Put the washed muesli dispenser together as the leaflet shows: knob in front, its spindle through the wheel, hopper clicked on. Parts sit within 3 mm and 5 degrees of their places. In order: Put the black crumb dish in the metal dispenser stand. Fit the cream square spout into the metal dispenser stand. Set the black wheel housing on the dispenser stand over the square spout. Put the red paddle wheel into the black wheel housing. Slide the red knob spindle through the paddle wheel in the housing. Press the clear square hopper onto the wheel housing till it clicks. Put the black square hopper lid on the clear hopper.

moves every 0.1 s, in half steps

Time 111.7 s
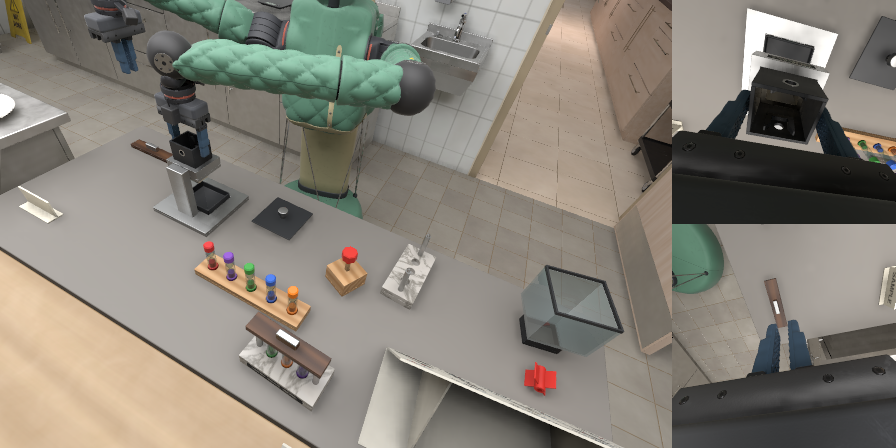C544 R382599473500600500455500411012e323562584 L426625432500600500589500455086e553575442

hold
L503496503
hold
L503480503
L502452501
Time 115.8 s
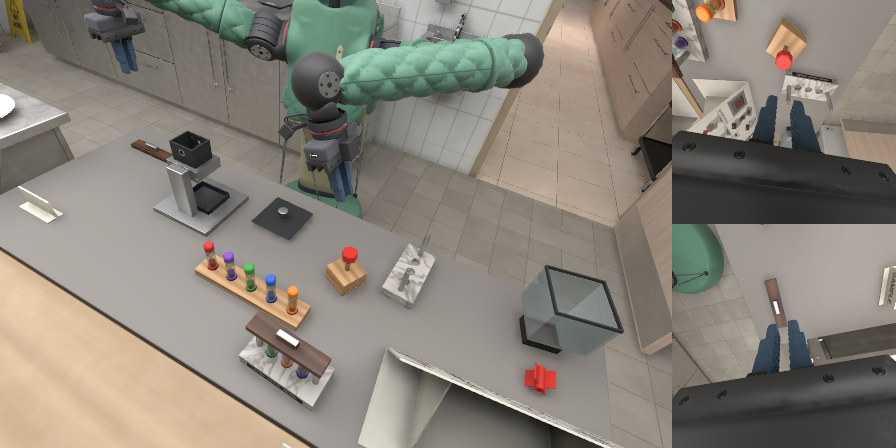C544 R382599473500600500455500411012e323562584 L520609378532593484551497586018e611558453

L586530454482464499500e525522501
L586534454480464498500
L584536455480464498500
L583536457480464498500
L581536457477464500500
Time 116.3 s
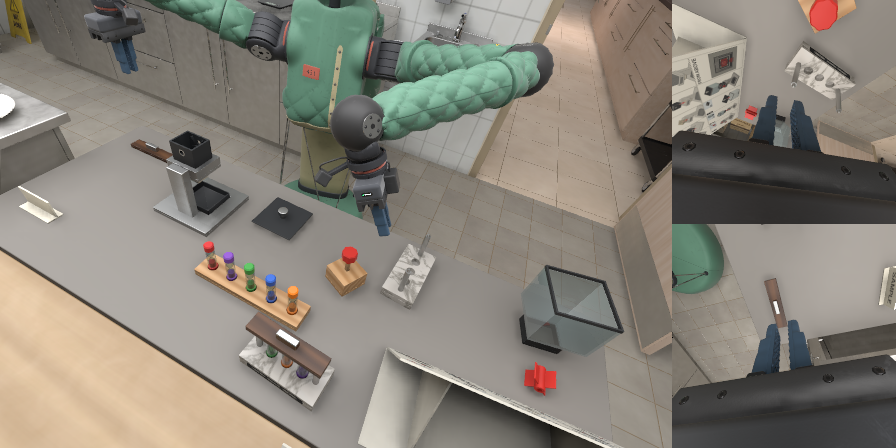C544 R382599473500600500455500411012e323562584 L541618366540590480521512597018e620563455

L584536455477464500500
L584536455477464500500
L584536455477466500500e510528495
L586538454475466499500e509526496
L584536455475466501500e509526496
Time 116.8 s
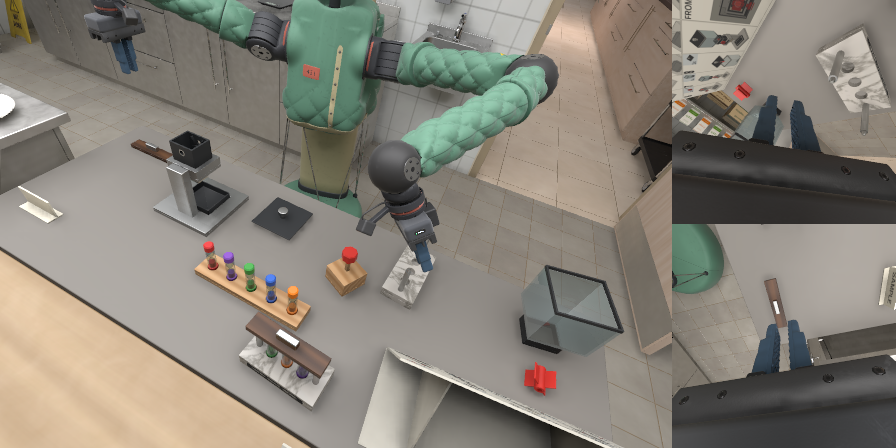C544 R382599473500600500455500411012e323562584 L562628354547585476490532594018e626569456

L581536457475468501500
L584536455475466501500
L584540455475468501500
L581536457475468501500
L586538456472468502500
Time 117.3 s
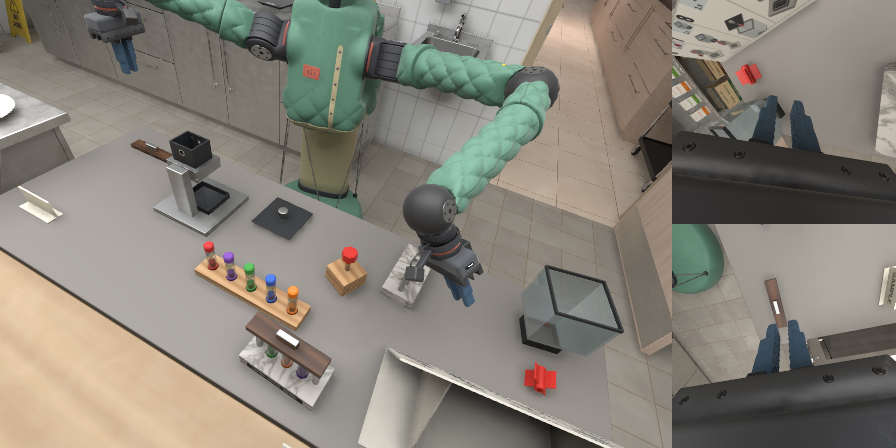C544 R382599473500600500455500411012e323562584 L583638342553580473464551578018e631576456

L583536457472470502500
L581536457472470502500
L582536455472470502500e487534486
L579536456470472502500
L574532459472474502500
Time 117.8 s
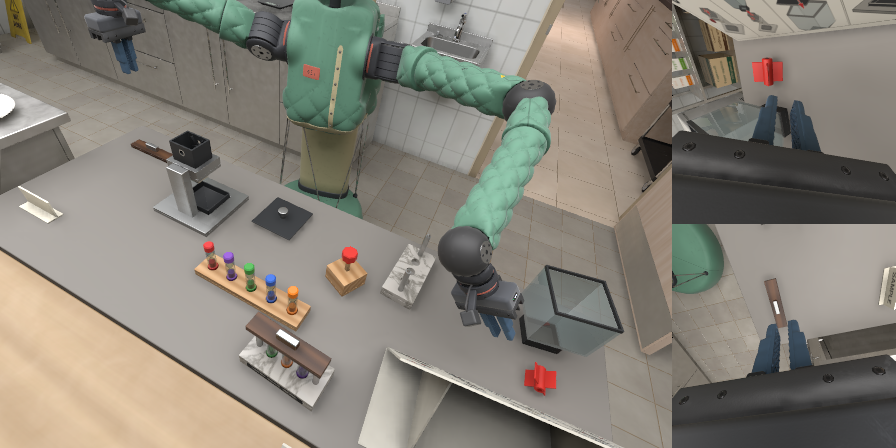C544 R382599473500600500455500411012e323562584 L604649330560574469444566551018e633583456

L564528466476478504500
L549520475480482503500
L536514483485488500500
L517504492492494500500
hold
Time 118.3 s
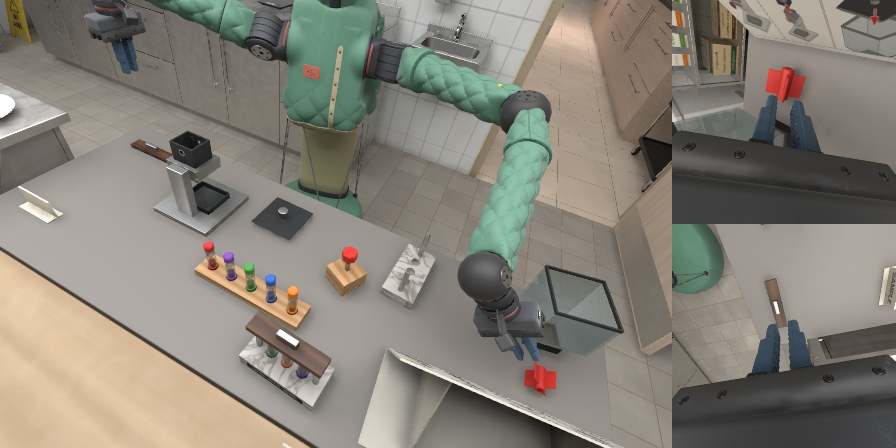C544 R382599473500600500455500411012e323562584 L615654323563571467437571532018e633589455

hold
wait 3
L500498500
hold
hold
hold
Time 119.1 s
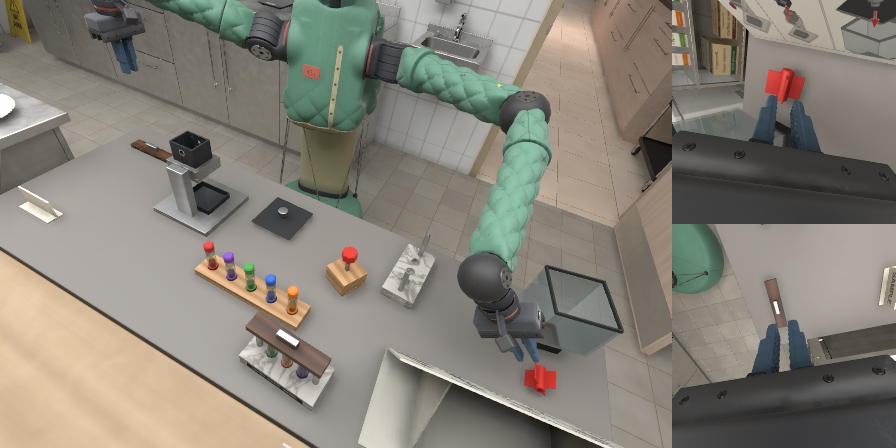C544 R382599473500600500455500411012e323562584 L615654323563571467437571532018e632589454

L514512496
L526528489
L533536487
L529530487
L526526489500500500500
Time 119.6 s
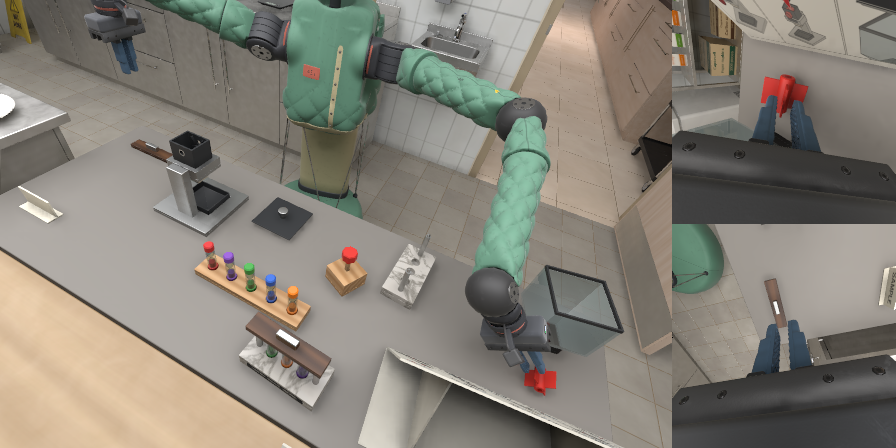C544 R382599473500600500455500411012e323562584 L621662320563571467437571532018e632593454

L521520492
L514510496
hold
hold
hold
L501498502500500500482
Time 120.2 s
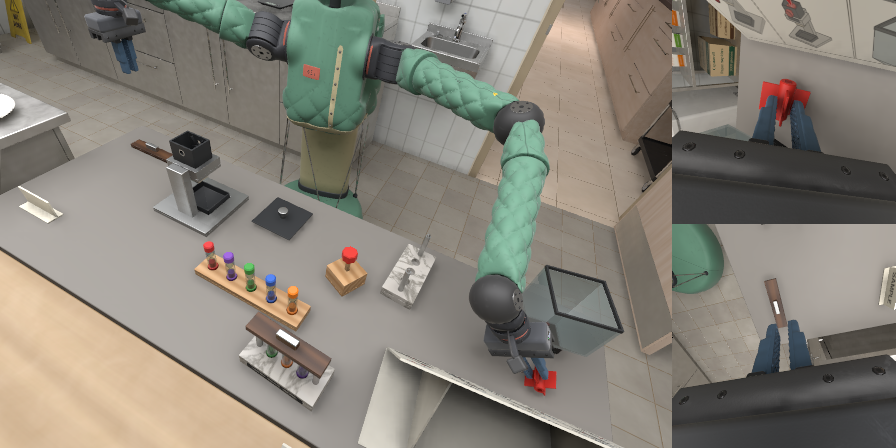C544 R382599473500600500455500411012e323562584 L623664319563571468437571532018e631595453

hold
hold
hold
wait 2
L494474507
L482452511501500502500
